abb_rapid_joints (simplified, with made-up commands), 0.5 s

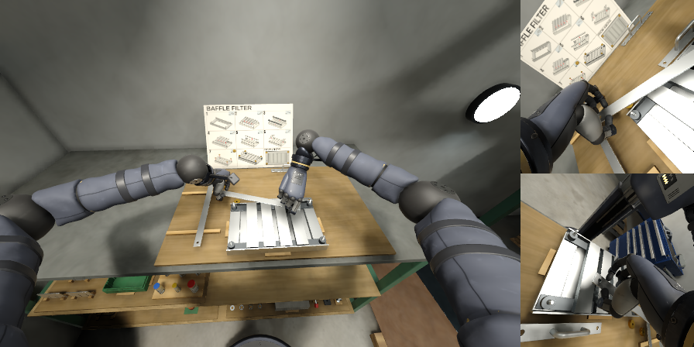R joints 77 26 -77 72 114 -103 -119, 507 -102 933, 4 18 -98, -97 25 0, 8, tips 19 30 107, 20 62 108, 6 45 63, -10 43 56, -22 42 51. L joints 79 44 -86 108 51 -67 56, 568 127 931, 0 0 -100, -97 25 0, 9, tips 18 -30 107, 18 -62 108, 6 -45 63, -11 -43 56, -22 -41 51. Torso joints 680. Base. Camera 135 -1 1401, 76 0 -65, -1 -100 0
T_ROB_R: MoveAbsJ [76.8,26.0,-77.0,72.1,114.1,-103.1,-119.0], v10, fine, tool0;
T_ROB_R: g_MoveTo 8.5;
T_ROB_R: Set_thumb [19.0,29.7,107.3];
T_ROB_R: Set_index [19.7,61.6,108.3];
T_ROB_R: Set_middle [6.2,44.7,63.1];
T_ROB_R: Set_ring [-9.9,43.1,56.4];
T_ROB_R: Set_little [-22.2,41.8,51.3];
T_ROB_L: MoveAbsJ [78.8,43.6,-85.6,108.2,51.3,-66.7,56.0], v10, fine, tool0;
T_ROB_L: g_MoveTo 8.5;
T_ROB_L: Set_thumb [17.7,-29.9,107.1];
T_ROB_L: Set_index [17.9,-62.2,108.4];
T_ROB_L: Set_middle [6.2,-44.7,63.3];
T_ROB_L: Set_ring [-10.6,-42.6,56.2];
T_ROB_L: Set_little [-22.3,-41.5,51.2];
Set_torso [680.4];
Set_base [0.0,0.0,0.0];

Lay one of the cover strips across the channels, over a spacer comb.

T_ROB_R: MoveAbsJ [83.6,21.8,-89.1,54.5,113.2,-112.6,-148.6], v150, fine, tool0;
T_ROB_R: g_MoveTo 0.0;
T_ROB_R: Set_thumb [18.8,41.8,101.2];
T_ROB_R: Set_index [20.7,49.1,101.2];
T_ROB_R: Set_ring [-9.9,43.2,56.1];
T_ROB_R: Set_little [-21.9,41.8,51.3];
T_ROB_L: MoveAbsJ [77.4,32.5,-86.4,111.2,42.2,-85.0,81.9], v150, fine, tool0;
T_ROB_L: g_MoveTo 0.0;
T_ROB_L: Set_thumb [18.8,-41.9,101.1];
T_ROB_L: Set_index [20.3,-50.2,101.4];
T_ROB_L: Set_middle [6.2,-44.7,64.1];
T_ROB_L: Set_ring [-10.8,-42.8,56.0];
T_ROB_L: Set_little [-21.9,-41.4,51.1];
